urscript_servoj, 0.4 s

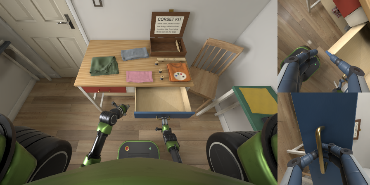R joints -2 -31 88 -3 -25 4, 378 -220 706, 95 -1 -30, 30 0 95, 0, tips 0 -8 138, 12 -1 140, -12 -2 140. L joints -16 -29 127 21 -50 140, 379 113 865, 27 -1 -96, 67 -72 19, 32, tips 0 25 145, 12 -24 146, -12 -24 146. Torso joints 658. Base. Head 0 60. Camera 98 0 1647, 50 0 -87, 0 -100 0
servoj([-0.0263, -0.5416, 1.5372, -0.0487, -0.4298, 0.0690]) # right
rq_move(255) # right
set_thumb([0.000, -0.008, 0.138]) # right
set_index([0.012, -0.001, 0.140]) # right
set_middle([-0.012, -0.002, 0.140]) # right
servoj([-0.2844, -0.4999, 2.2195, 0.3606, -0.8685, 2.4375]) # left
rq_move(191) # left
set_thumb([0.000, 0.025, 0.145]) # left
set_index([0.012, -0.024, 0.146]) # left
set_middle([-0.012, -0.024, 0.146]) # left
set_torso([0.658])
set_base([0.000, 0.000, 0.0000])
set_head([-0.0013, 1.0480])

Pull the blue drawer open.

servoj([-0.0322, -0.5731, 1.5566, -0.0568, -0.4222, 0.0798]) # right
set_thumb([0.000, 0.002, 0.132]) # right
set_index([0.012, -0.004, 0.139]) # right
set_middle([-0.012, -0.005, 0.139]) # right
servoj([-0.2842, -0.5008, 2.2195, 0.3612, -0.8675, 2.4367]) # left
set_middle([-0.012, -0.024, 0.147]) # left
set_head([0.0008, 1.0474])
